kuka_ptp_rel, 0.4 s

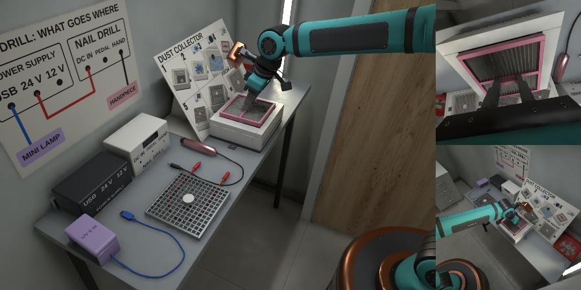R joints 25 1 106 4 55 -12, 667 -273 104, 31 -8 -95, 26 96 0, 35. Camera 564 585 621, 18 -76 -63, -97 -23 -1

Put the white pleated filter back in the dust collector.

PTP_REL {A1 0.02, A2 0.20, A3 0.82, A4 0.06, A5 -1.02, A6 -0.11}
GRIP(0.5)
